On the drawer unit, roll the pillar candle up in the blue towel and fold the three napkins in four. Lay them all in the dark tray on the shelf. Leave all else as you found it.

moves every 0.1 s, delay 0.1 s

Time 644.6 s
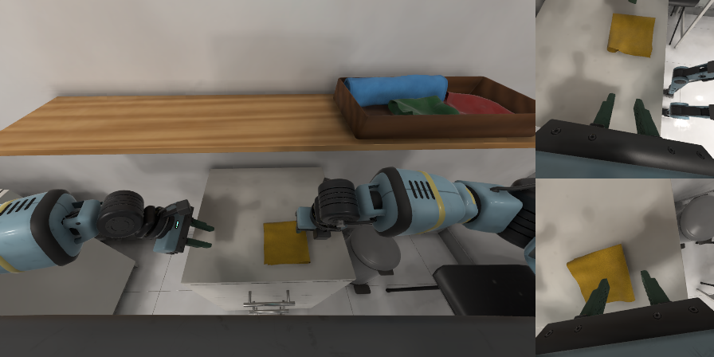C549 R531629308495598521600505501054e609565285 L459625299557581512501514401034e365561253 E500549

R493530502
R493527502
R496519502
R498511501
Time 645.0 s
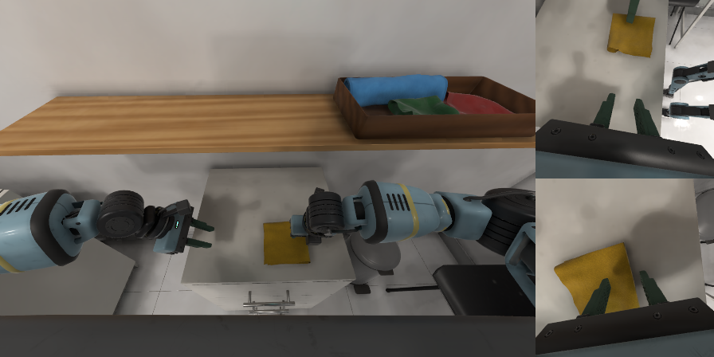C549 R528641309495598520600505501052e605571285 L459625299557581512501514401034e365561253 E500549

R500507500
R500507500
R500506500
R500506500500500500494
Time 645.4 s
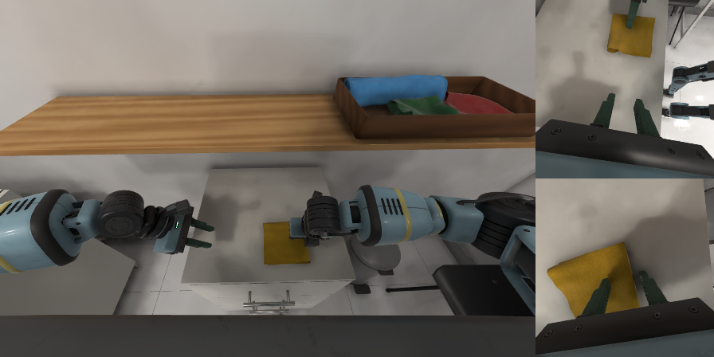C549 R528644309495598520600505501052e604573284 L459625299557581512501514401034e365561253 E500549

R498503500e498499502
R496501500500500500494
R494501500500500501500
R494501500500500501494
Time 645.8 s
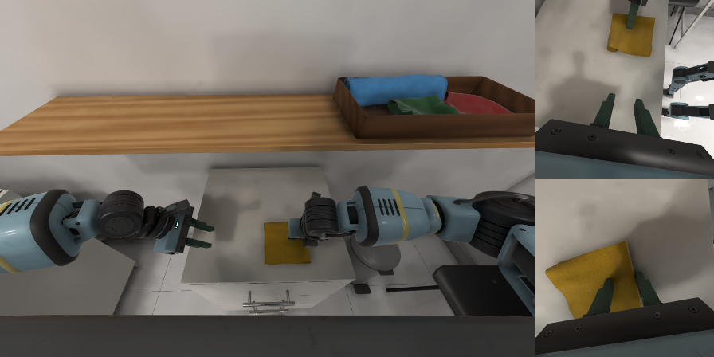C549 R527645309495598521600505501040e603573285 L459625299557581512501514401034e365561253 E500549

R494501500
R495501500500500500494
R495501500
R496501500500500500494
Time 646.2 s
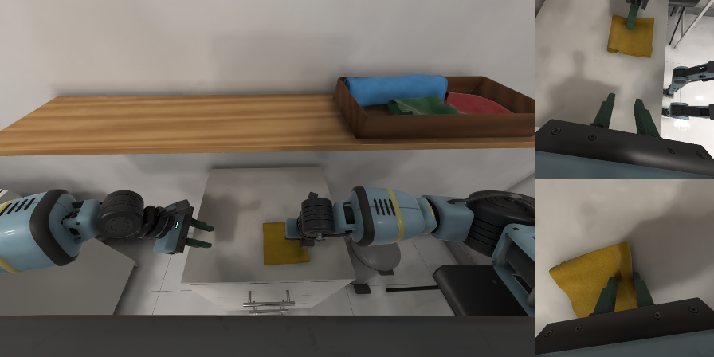C549 R525645309495598521600505501028e601574286 L459625299557581512501514401034e365561253 E500549

R495501500
R495501500500500500494
R496501500
R496501500500500500494
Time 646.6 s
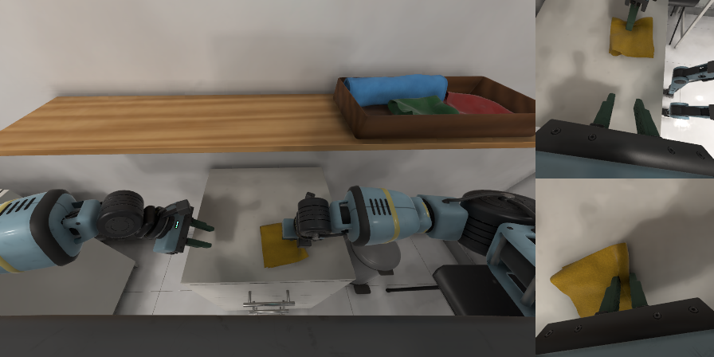C549 R523645309495598521600505501017e600574286 L459625299557581512501514401034e365561253 E500549

hold
R499501500500500500496
hold
hold
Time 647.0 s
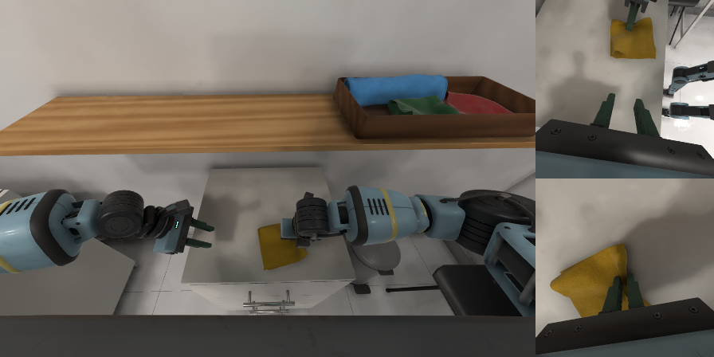C549 R522645309494598521600505501010e599575287 L459625299557581512501514401034e365561253 E500549

hold
R500502500500500500497
hold
R500502500500500500497
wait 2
R500495499500500499500
R499489499
R498485500500500499500
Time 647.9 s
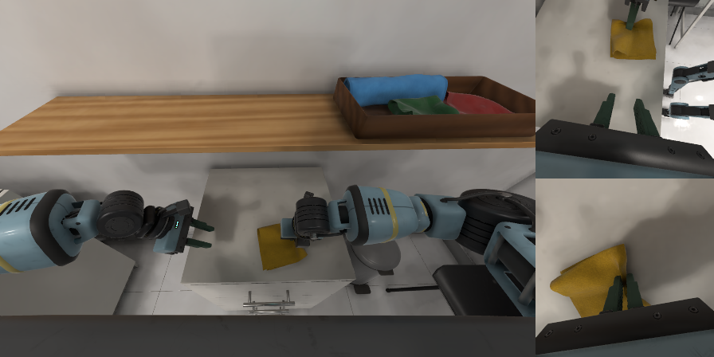C549 R522642309495598521600505501007e599574287 L459625299557581512501514401034e365561253 E500549

R498484499
R495482498500500498500
R492479498500500498497e491488509
R491479498500500498500
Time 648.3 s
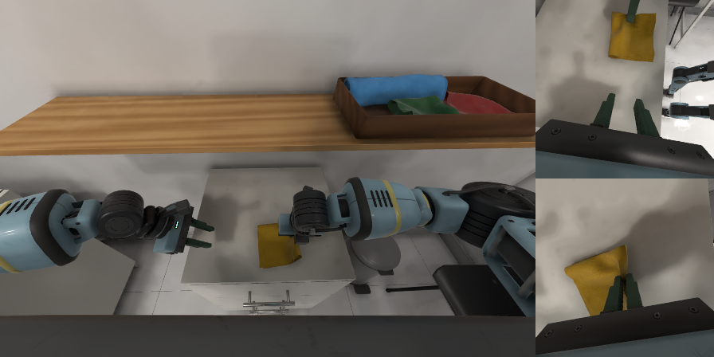C549 R519634308497598521600503501006e597570290 L459625299557581512501514401034e365561253 E500549

R492479498500500498500
R491479497
R491478498500500499500
R494477496500500499497
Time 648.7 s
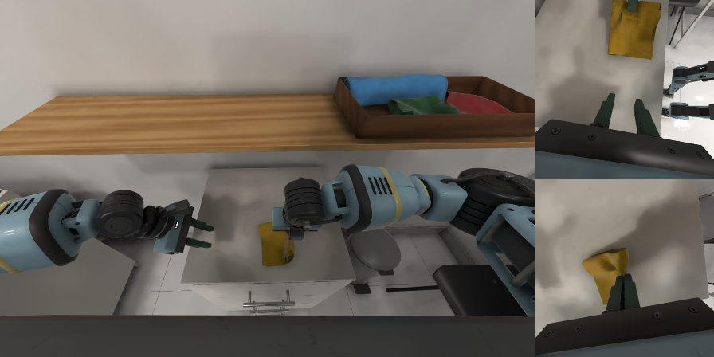C549 R515625307499598521600501501002e593566293 L459625299557581512501514401034e365561253 E500549

R497475495
R498474495
R498474495500500499504
R498473495e496483505
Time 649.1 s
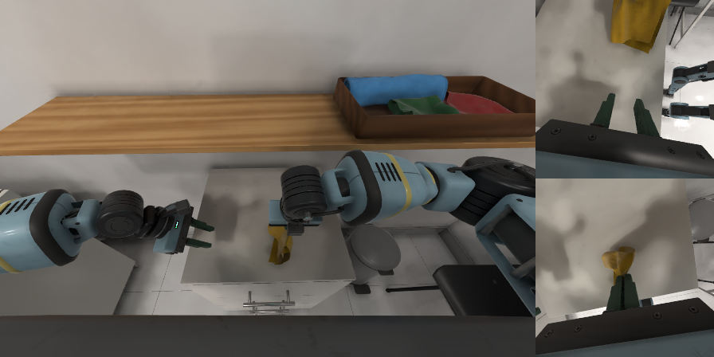C549 R514615305499598521600500501002e592562294 L459625299557581512501514401034e365561253 E500549

R497475495e497484504
R499485497e499491502
hold
R500500500
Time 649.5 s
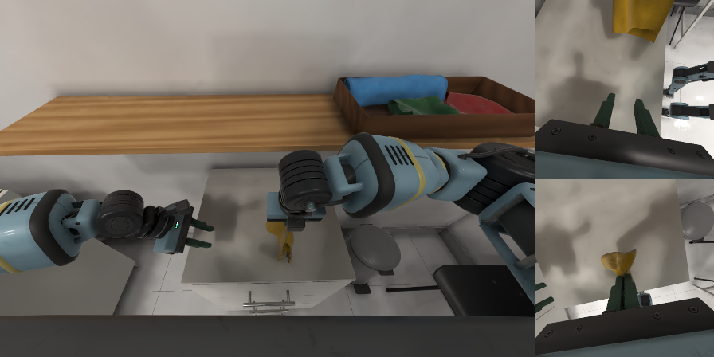C549 R514607304500598521600500501002e590556296 L459625299557581512501514401034e365560253 E500549

hold
R500500500
hold
hold
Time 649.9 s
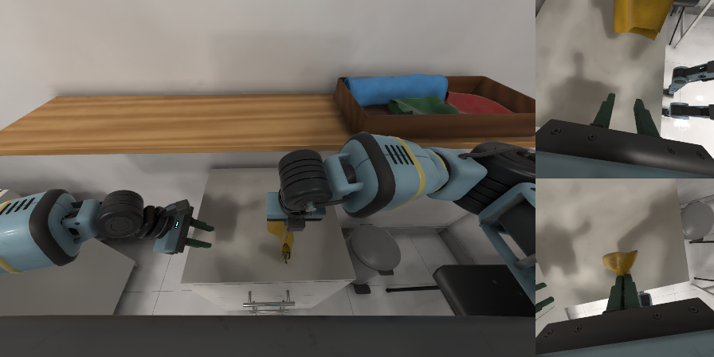C549 R514607304500598521600500501002e590556295 L459625299557581512501514401034e365561253 E500549

hold
hold
hold
hold
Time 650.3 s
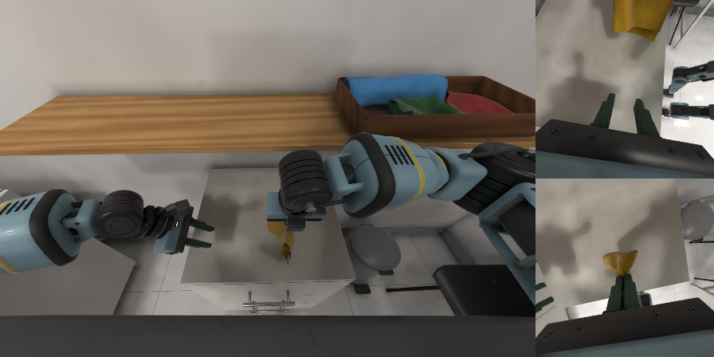C549 R514607304500598521600500501002e590556295 L459625299557581512501514401034e365561253 E500549

hold
hold
hold
hold
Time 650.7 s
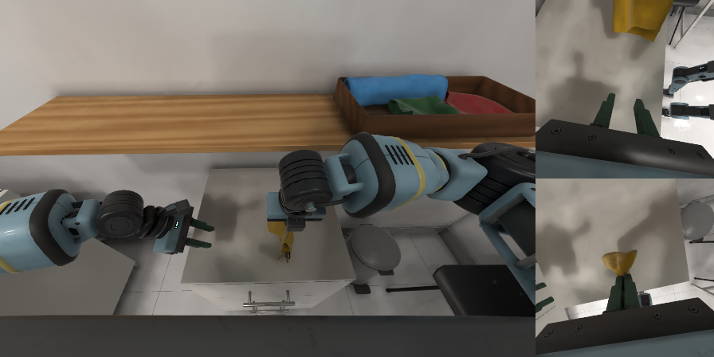C549 R514607304500598521600500501002e590556295 L459625299557581512501514401034e365561253 E500549

hold
hold
hold
hold
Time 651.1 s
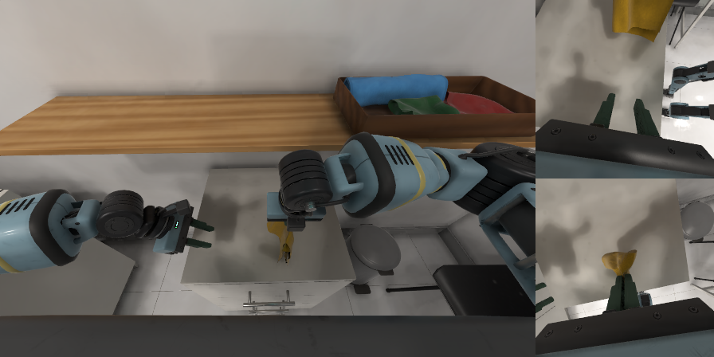C549 R514607304500598521600500501002e590556295 L459625299557581512501514401034e365561253 E500549

hold
hold
hold
R506496501 L506496500499500495500
R513491502 L513491500498501491500
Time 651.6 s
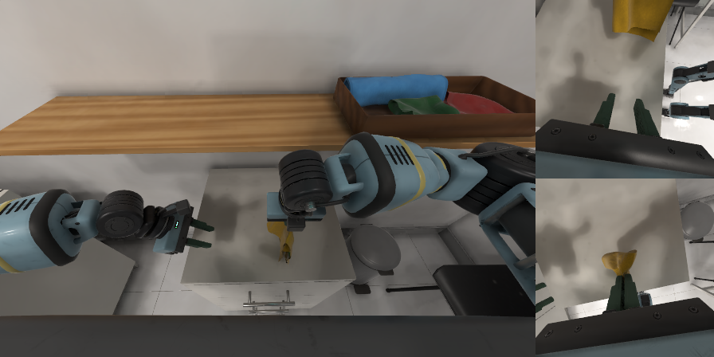C549 R515606304500598521600500501002e591556295 L460624299559580512501513401034e365561253 E500549

R516489502 L516489500499501489500e501500502
R516490502 L516489500499501489500
R515494502 L515490500498501489500
R514498501 L515490500498501489500
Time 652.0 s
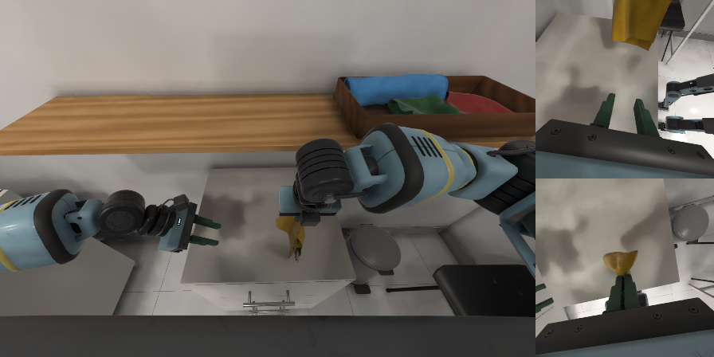C549 R521602305500598521600500501002e596554293 L466620299570571509501511401034e365561254 E500549

R513501500 L515489500498501489500
R513500500 L515489500498501489500
R514500500 L515489500499500490500
R514500500 L515490500499500490500
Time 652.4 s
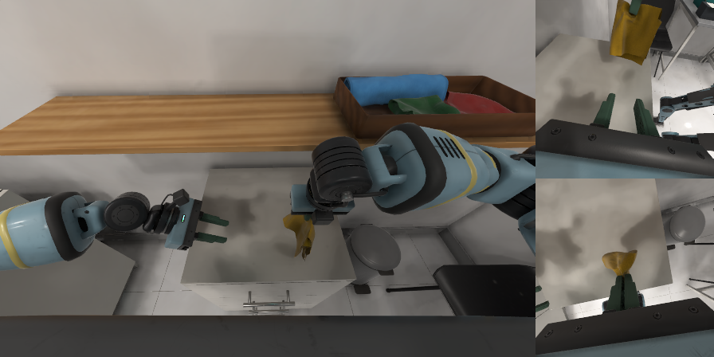C549 R526602305500598521600500501002e602553291 L473616299581559506502508400034e366564254 E500549

R514500500 L515489500498501489500
R514500501 L515489500498501489500
R514500501 L514489500498501489500
R513500500 L514489500499501489500
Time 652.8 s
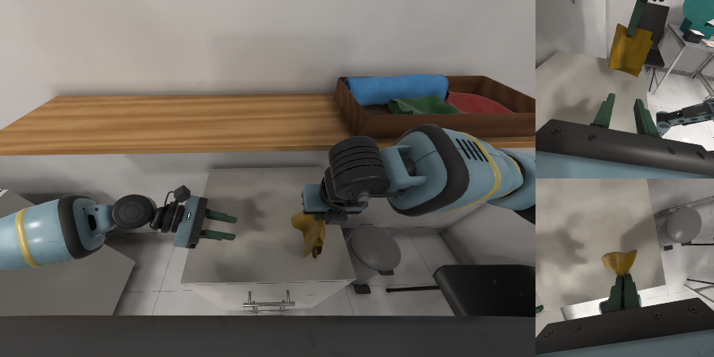C549 R533602305500598521600500501002e608553287 L479611299589545504502506400034e368568255 E500549

R513500500e513496491 L514489500499501489500
R513500500 L514490500498501490500
R508500501 L509494500499500494500
R503501500
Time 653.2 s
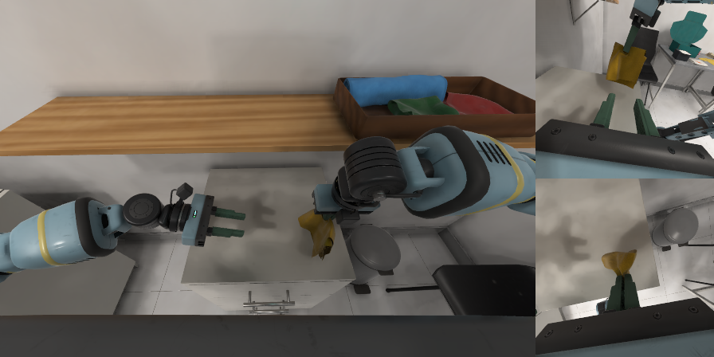C549 R538603305500598521600500501002e614553284 L485607300595532502501503400034e371575255 E500549

hold
hold
hold
hold
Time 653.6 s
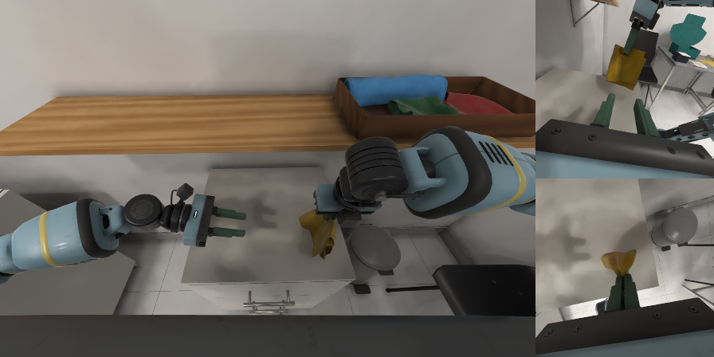C549 R538603305500598521600500501002e614553283 L486607300595531503502504400034e371576255 E500549

hold
hold
hold
hold
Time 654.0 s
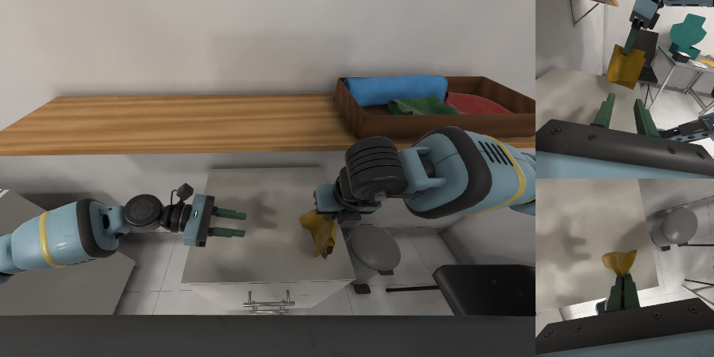C549 R538603305500598521600500501002e614553283 L486607300595531503502504400034e371576255 E500549

hold
hold
hold
hold
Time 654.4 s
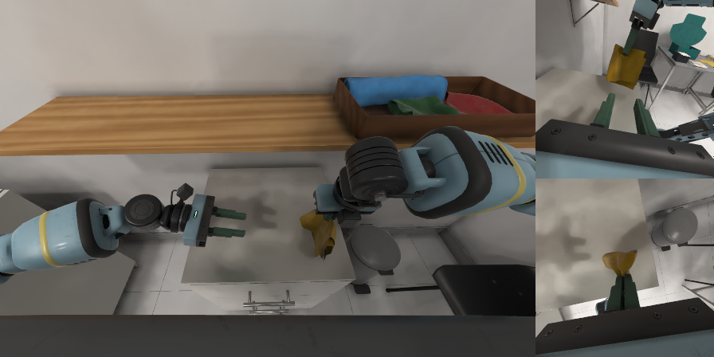C549 R538603305500598521600500501002e614553283 L486607300595531503502504400034e371576255 E500549

hold
hold
hold
hold
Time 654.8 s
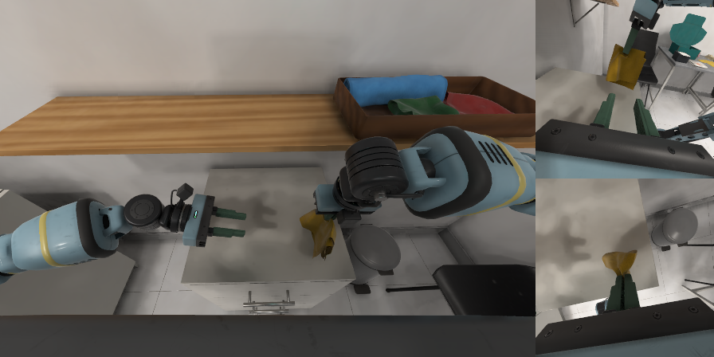C549 R538603305500598521600500501002e614553283 L486607300595531503502504400034e371576255 E500549

hold
R500505500
R500510500
R500512500
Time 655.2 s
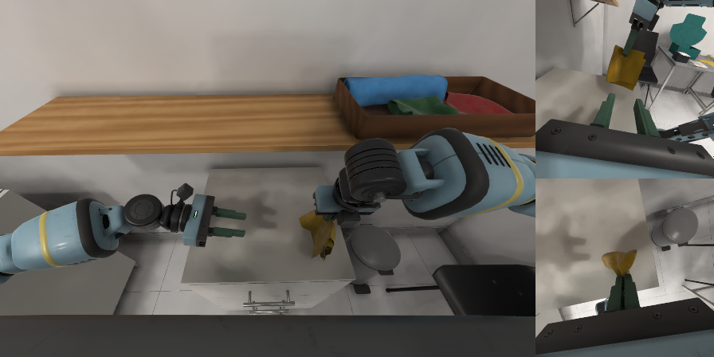C549 R538604305500598521600499501002e614553283 L486607300595531503502504400034e371576255 E500549

R500512501500500501500
R500510500
R501508500
R500507500
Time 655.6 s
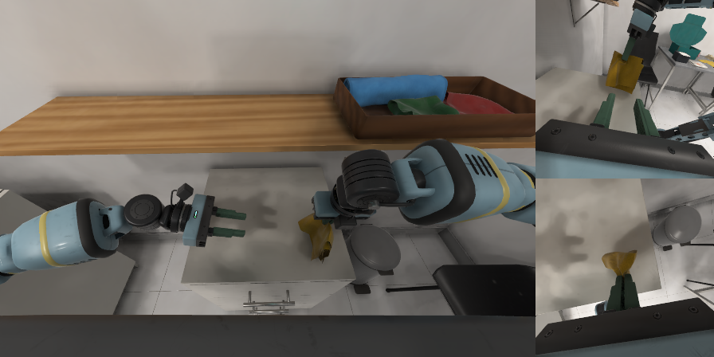C549 R539609305500598521600500501002e615557282 L486607300595531503502504400034e371576255 E500549

R500507500
R500507500
R501507500
R501507500
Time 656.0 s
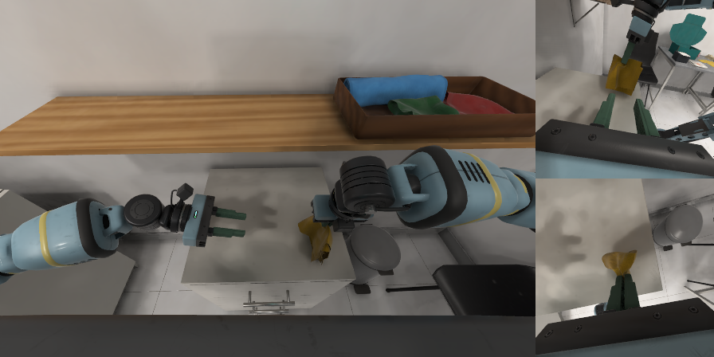C549 R539612305500598521600500501002e615558282 L486607300595531503502504400034e371576255 E500549

R501507500
hold
hold
hold
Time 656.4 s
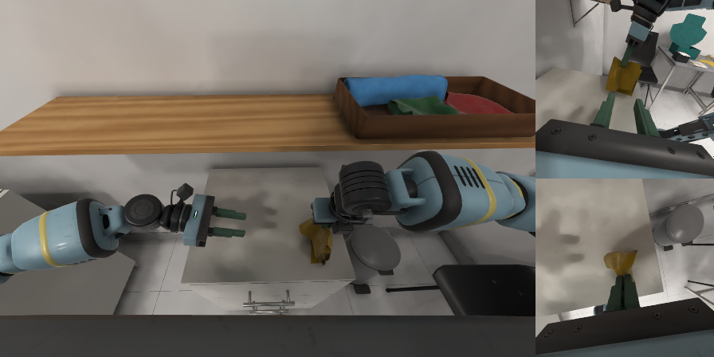C549 R539614305500598521600500501002e615559281 L486607300595531503502504400034e371576255 E500549

hold
hold
hold
hold
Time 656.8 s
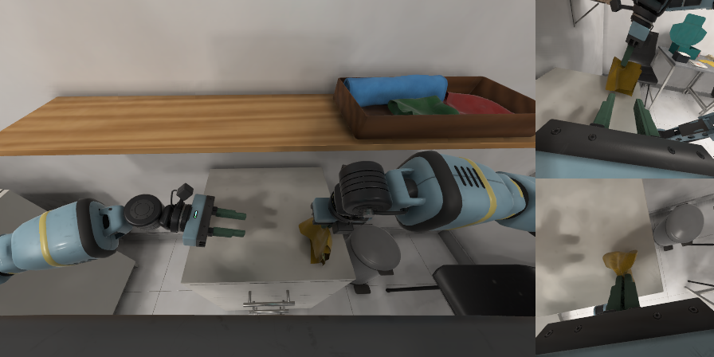C549 R539614305500598521600500501002e615559281 L486607300595531503502504400034e371576255 E500549

hold
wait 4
R503505500500500501500
R507510501500500503500
R509513501500500504500
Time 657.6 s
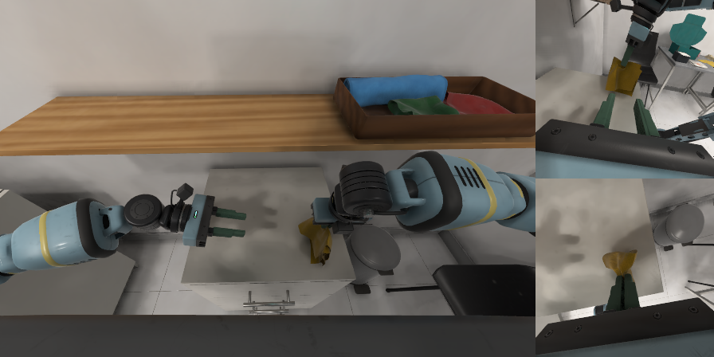C549 R539615305499598521600501501002e616560281 L486607300595531503502504400034e371576255 E500549

R509513500500500504500
R510514500500500504500
R512515501500500505500e516503483
R513516501500500506500e516501482
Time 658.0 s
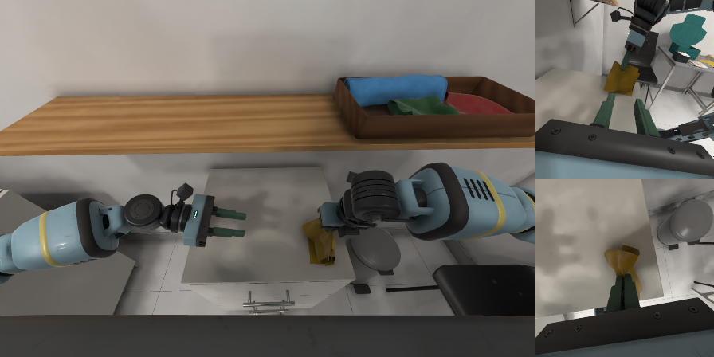C549 R543621306493598521600507501002e621562275 L486607300595531503502504400034e371576255 E500549

R513516501500500506500
R513516501500500507500
R513516500500500507500
R513516500500500507500
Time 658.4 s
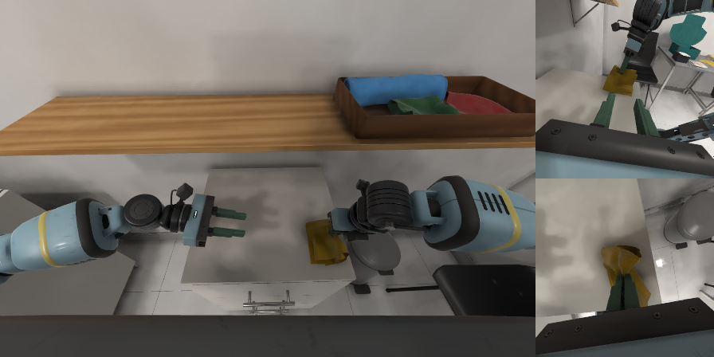C549 R549628306484597521599516501002e628563267 L486606299595531503502504400034e371576255 E500549

R513516501500501507500
R513514501500501507500
R512513501500500507500
R511512501500500507500
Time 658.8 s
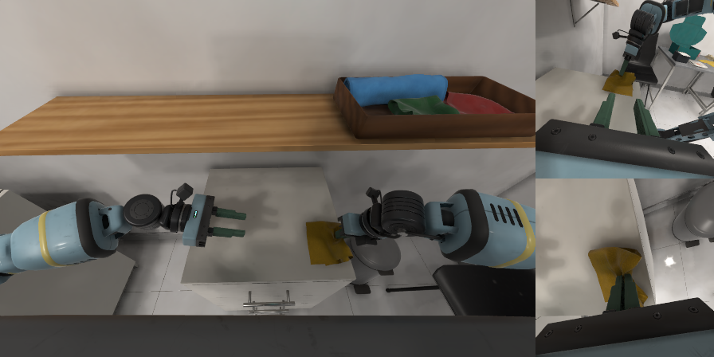C549 R555634306475595521597526501002e634564258 L486606299595531503502504400034e371576255 E500549

R510511501500500507500
R507508500500500506500
R506506500500500505500
R504505500500500505500
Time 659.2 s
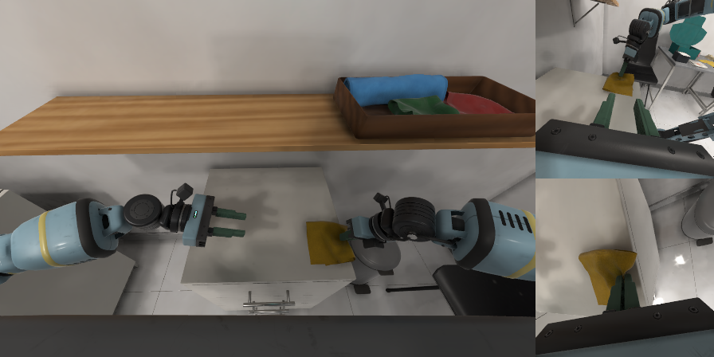C549 R559639307466592520594535501002e637564253 L486606299595531503502504400034e371576255 E500549

R503504500500500505500
R502502500
hold
hold
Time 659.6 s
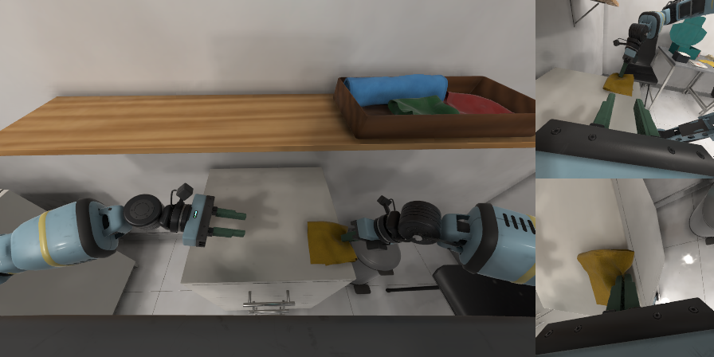C549 R561641307460589520591541501002e638564250 L486606299595531503502504400034e371576255 E500549

hold
R501501500499499506500
R503502499498499512500
R505502500499499514500
R504501500499499514500
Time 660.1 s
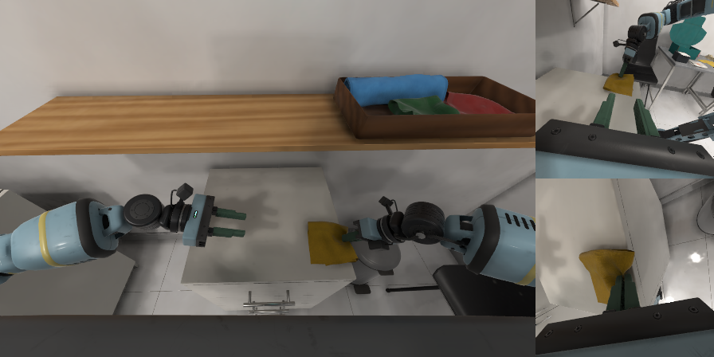C549 R561641306453586518588548501002e639563248 L486606299595531503502504400034e371576255 E500549

R504501500499499514500
R504501500499499514500
R504501500498499515500
R504501500498499515500
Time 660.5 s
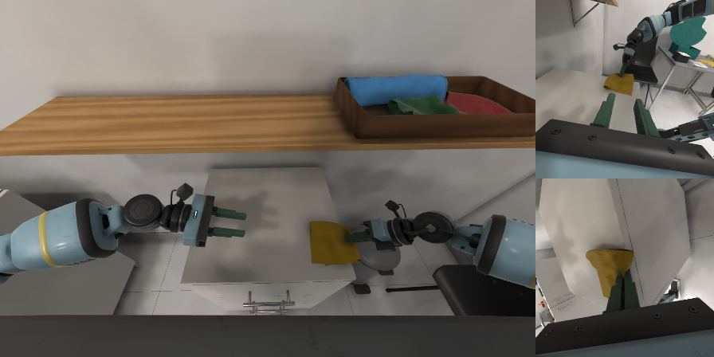C549 R563642306436575516576565501002e641564244 L486606299595531503502504400034e371576255 E500549

R503502500499499515500
R503502501499498516500
R503502501499498516500
R503502501500498516500e495514502
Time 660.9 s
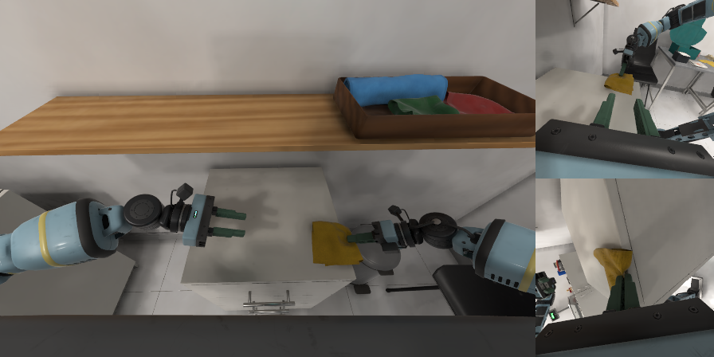C549 R565643306420559513560580500002e640569242 L486606299595531503502504400034e371576255 E500549

R503502500500498516500
R504502501499498516500
R504502500499498516500
R504502500499498515500
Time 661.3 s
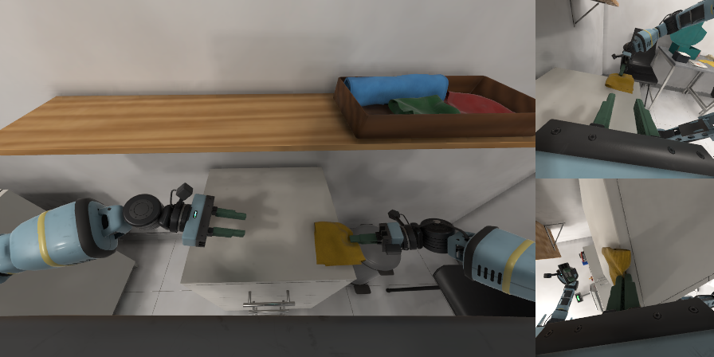C549 R567644306407536509536593501002e636578244 L486606299595531503502504400034e371575255 E500549

R502501500499499509500
R500500500500500503500
hold
hold
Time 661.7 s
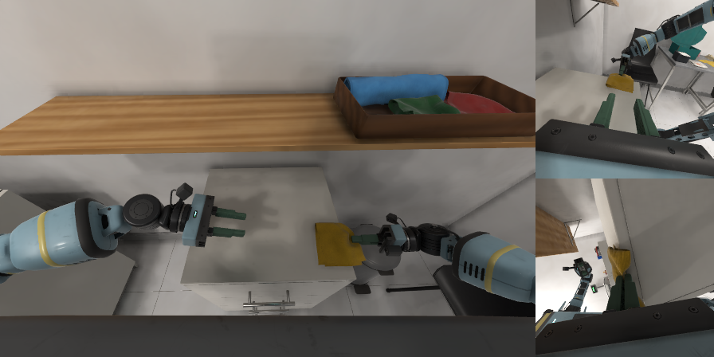C549 R568644306404526508526597500002e634581244 L486606299595531503502504400034e371575255 E500549

R500500500500500500514
hold
R500501500
hold
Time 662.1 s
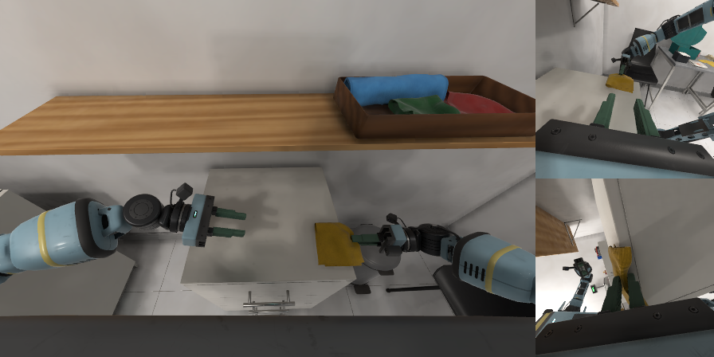C549 R568644306404526508526597501016e634581244 L486606299595531503502504400034e371575255 E500549

R500500500500500500517
hold
hold
R500501500
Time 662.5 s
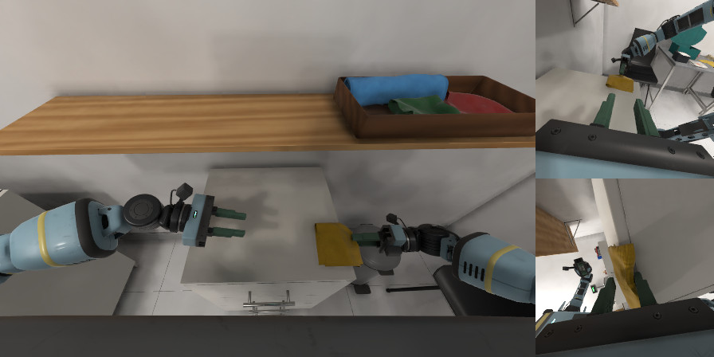C549 R568644306404526508526597501033e634581244 L486606299595531503502504400034e371575255 E500549

R500501500500500500508
hold
R500500500500500500508
R499501500500500501500
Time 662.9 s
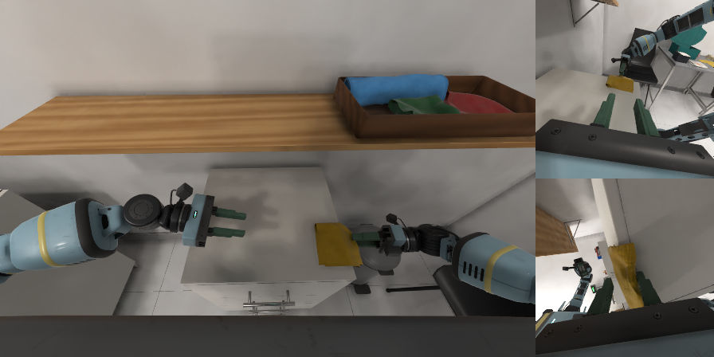C549 R568644306404526508526597501041e634581244 L486606299595531503502504400034e371575255 E500549

R499501500500500501508
hold
R500501500500500501500
hold
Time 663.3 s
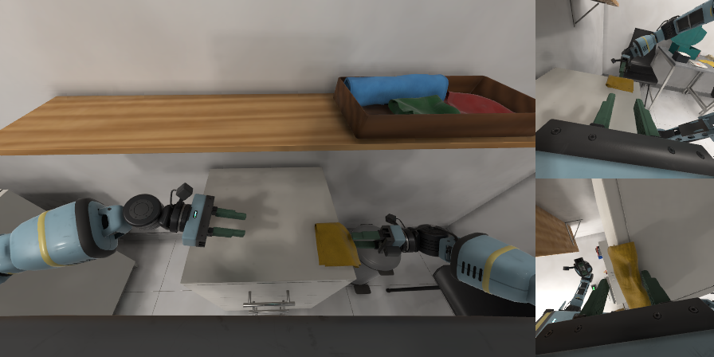C549 R567645306403525508525597501057e634582244 L486606299595531503502504400034e371575255 E500549

hold
hold
hold
R500502500500500503505
R500504500500500506511
